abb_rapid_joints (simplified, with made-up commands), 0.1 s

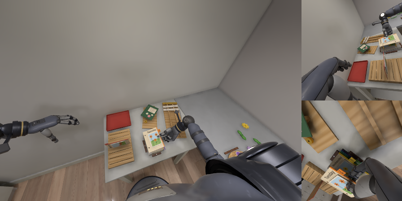R joints -7 20 3 95 65 -90 88, 377 -170 94, 0 99 -13, 0 -13 -99, 1, tips 15 39 124, 23 54 126, 6 54 125, -10 43 56, -22 42 51. L joints 43 75 -54 97 122 -53 -56, 484 315 281, 0 -24 -97, -51 84 -21, 96, tips 15 12 123, 21 -106 124, 4 -106 125, -13 -107 122, -28 -104 102. Torso joints 910. Base. Camera 125 -24 771, 64 -21 -74, -31 -95 0
T_ROB_R: MoveAbsJ [-6.7,19.6,2.9,94.6,65.2,-90.1,88.4], v10, fine, tool0;
T_ROB_R: g_MoveTo 0.6;
T_ROB_R: Set_thumb [14.9,38.6,123.8];
T_ROB_R: Set_index [23.3,54.0,125.5];
T_ROB_R: Set_middle [6.1,54.4,124.9];
T_ROB_R: Set_ring [-9.8,42.6,55.8];
T_ROB_R: Set_little [-22.0,41.7,50.9];
T_ROB_L: MoveAbsJ [43.2,74.8,-54.0,96.9,122.3,-52.8,-56.4], v10, fine, tool0;
T_ROB_L: g_MoveTo 96.0;
T_ROB_L: Set_thumb [15.1,12.0,123.1];
T_ROB_L: Set_index [21.1,-105.7,124.2];
T_ROB_L: Set_middle [4.0,-106.2,125.3];
T_ROB_L: Set_ring [-12.5,-106.9,121.5];
T_ROB_L: Set_little [-28.1,-104.4,102.2];
Set_torso [910.5];
Set_base [0.0,0.0,0.0];

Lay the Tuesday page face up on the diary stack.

T_ROB_R: MoveAbsJ [-6.7,19.5,2.7,94.1,64.9,-89.7,87.9], v20, fine, tool0;
T_ROB_R: g_MoveTo 0.0;
T_ROB_R: Set_thumb [17.3,57.4,116.4];
T_ROB_R: Set_index [21.9,44.6,122.0];
T_ROB_R: Set_middle [5.5,46.5,121.1];
T_ROB_R: Set_ring [-10.0,42.0,56.3];
T_ROB_R: Set_little [-21.3,40.9,51.7];
